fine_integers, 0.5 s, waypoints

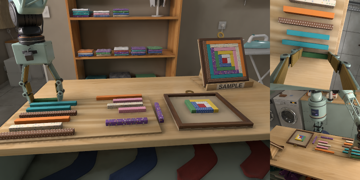R 831 676 32, 0 0 -100, -1 100 0, 108. Base. Camera 105 340 371, 91 -7 -40, -8 -100 0
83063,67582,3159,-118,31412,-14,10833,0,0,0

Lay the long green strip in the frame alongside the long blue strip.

83021,67084,6159,-267,31388,41,10037,0,11,-1
